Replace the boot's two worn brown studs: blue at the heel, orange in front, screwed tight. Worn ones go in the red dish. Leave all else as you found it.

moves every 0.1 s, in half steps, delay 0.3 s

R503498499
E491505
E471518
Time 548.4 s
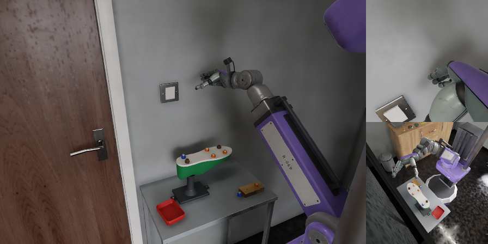C524 R519558488411537526522485596093t515490622i521603619m504605623r487605619l472601598e568563432

R502500501 E451530
E447532
E462523
hold
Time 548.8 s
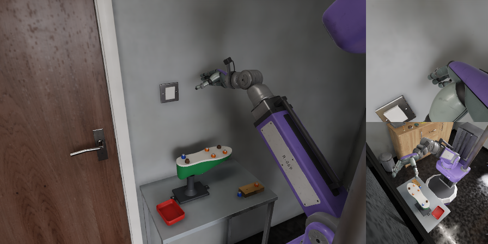C524 R519558488411537526522485596093t515490622i521603619m504605623r487605619l472601598e568563432

hold
hold
hold
hold
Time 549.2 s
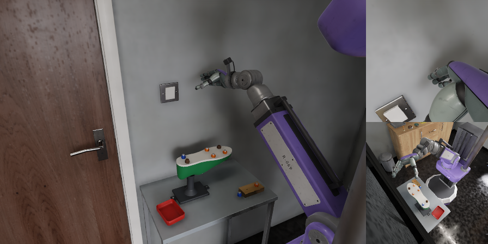C524 R519558489411537526522485596093t515490622i521603619m504605623r487605619l472601598e568563432

hold
B499501500
B492505500
B480512500
B467520499
B458526499
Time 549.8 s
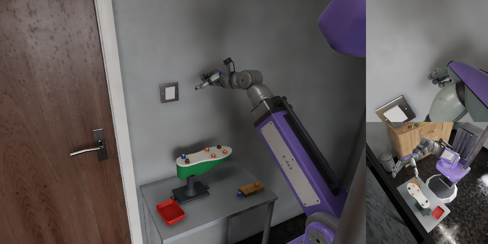C524 R519559488411537526522485596093t515490622i521603619m504605623r487605619l472601598e568563430

B454529499
B453530500
B455528500
B463523499
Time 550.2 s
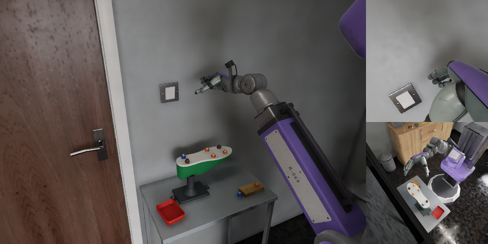C524 R517558468411537527522485596093t515490622i521603619m504605623r487605619l472602598e566563411

B474516499
B487508500
hold
hold
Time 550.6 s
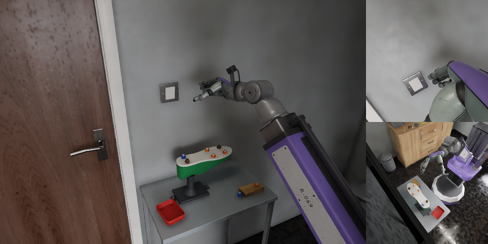C524 R515558449411537527523485596093t515490622i521603619m504605623r487605619l472601598e564563393

hold
hold
hold
hold
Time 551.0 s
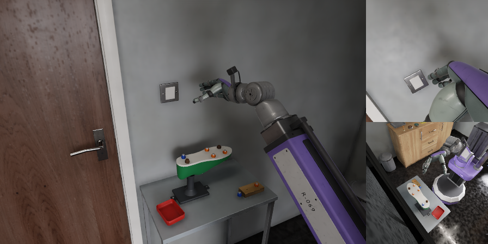C524 R515558449411537527523485596093t515490622i521603619m504605623r487605619l472602598e564563392

R502498501
R502492501e500492500
R502480501
R502470499e500472500
R502460499e500462500
R502448499e500450500
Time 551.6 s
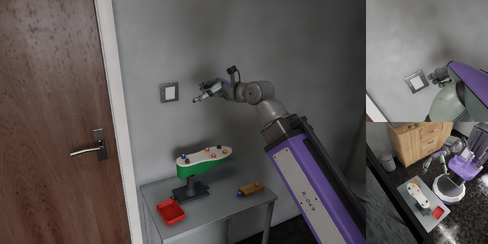C524 R515556449411537527523485596093t515490622i521603619m504605623r487605619l472602598e564562392

R502442501e499444502
R502444501e499446502
R502448501e500448500
R502448499e500450500
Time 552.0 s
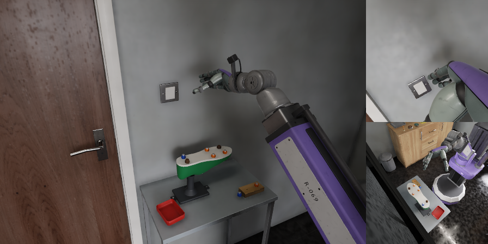C524 R515547449411537527523485596093t515490622i521603619m504605623r487605619l472602598e564552392

R502450499e500452500
R502450501e500452500
R502454501e501456502
R502458501e501460502
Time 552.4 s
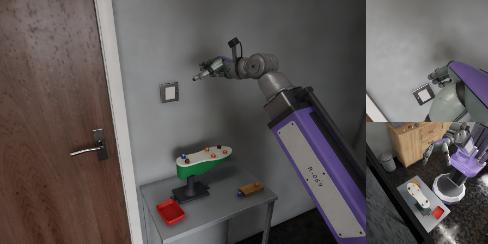C524 R515537448411537527523485596093t515490622i521603619m504605623r487605619l472602598e564542392

R502460499e500460500
R502454501e500454500
R502450501e500450500
R502448501e501450502
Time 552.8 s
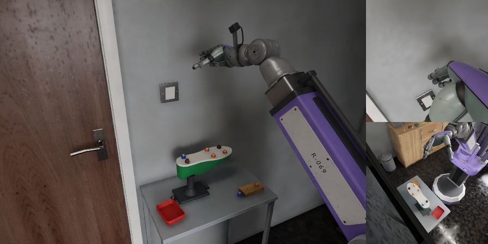C524 R515528449411537527523485596093t515490622i521603619m504605623r487605619l472602598e564533392

R502452499e500452500
R504452499e500452500
R504452499e500452500
R502448501e500450500
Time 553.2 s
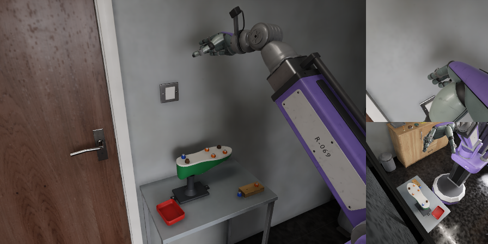C524 R515518449411537527523485596093t515490622i521603619m504605623r487605619l472602598e564523392

R502456501e499458502
R502462501e500462500
R502464501e502464501
R502468501e501466498
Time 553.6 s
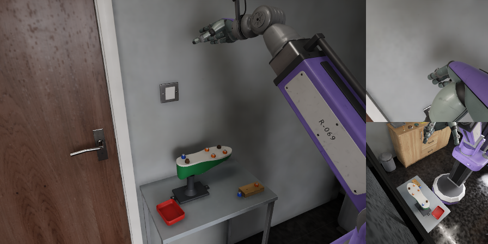C524 R515509449411537527523485596093t515490622i521603619m504605623r487605619l472602598e564514392

R502478499
hold
R502496501
R502496501
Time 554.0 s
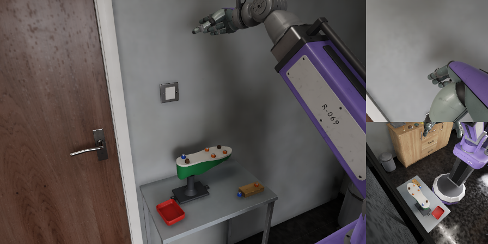C524 R515503449411537527523485596093t515490622i521603619m504605623r487605619l472602598e564508392

hold
hold
hold
Ri498500500m500487501r500495501l500499500
Ri496500500m500463495r500474502l501486506
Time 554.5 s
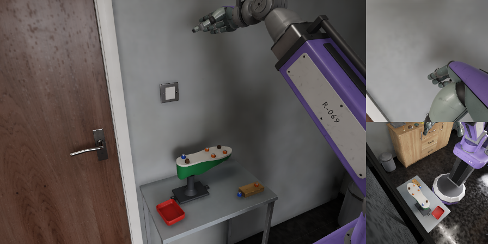C524 R515503449411537527523485596093t515490622i521603619m504605623r487605619l472602598e564508392

Ri495500500m501442477r501442488l504458504
Rm502449467r503437465l508440486
Rm502470470r504457462l508449469
Rm501489484r503483471l506473471
Rm501496493r501496490l503493484
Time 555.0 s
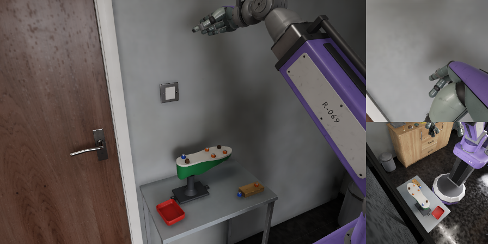C524 R515503449411537527523485596071t515490622i517603619m505548604r488549609l475560603e564508392

Rr500499497l502498496
R499508502499502496500t500503500i500497501r500499496l502499496
R494532507500506485500t500507500i499494502
R489558510500510475500t500510500i499492502
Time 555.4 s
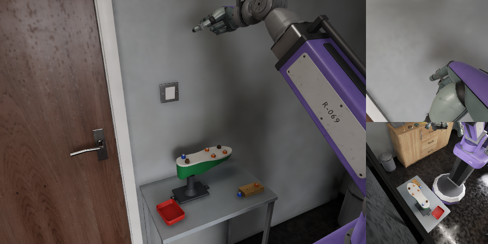C524 R515503449411537527523485596065t515490622i516603619m506536587r491532582l481533574e564508392

R484576512498512468500t500511500i500491502
R482586514497514464500t500511500i500490502
R482594514498516462500t500511500
R484598512500516463500t500510500i500494501
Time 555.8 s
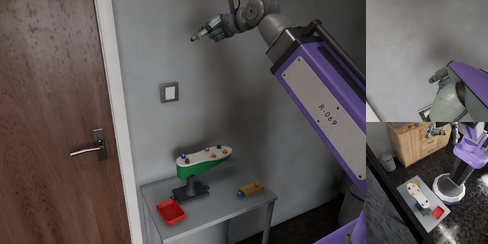C524 R513513451419549531526482595051t515500622i515595621m507536587r491531579l482532571e559512392

R485600510500516463500t500507500i500494501
R485602509502518463500t500506500i500491501
R488606507502518463500t500504500i500490500
R488610505502518463500t500504500i500489500
